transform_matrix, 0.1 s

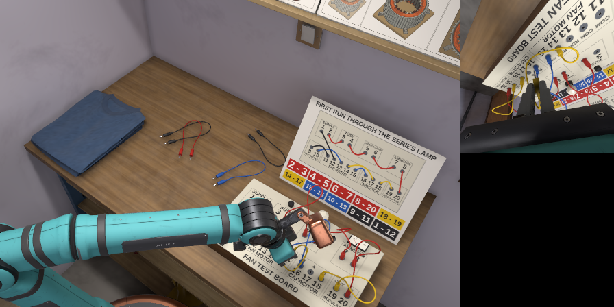R 199 -458 159, 19 -41 -89, 91 42 0, 10. Camera -350 -359 1153, 66 6 -75, 9 -100 -1
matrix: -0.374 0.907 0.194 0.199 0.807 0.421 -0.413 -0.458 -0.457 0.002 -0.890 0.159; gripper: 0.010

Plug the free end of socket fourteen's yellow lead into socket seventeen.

matrix: -0.480 0.814 0.327 0.181 0.676 0.580 -0.454 -0.480 -0.559 0.003 -0.829 0.154; gripper: 0.000
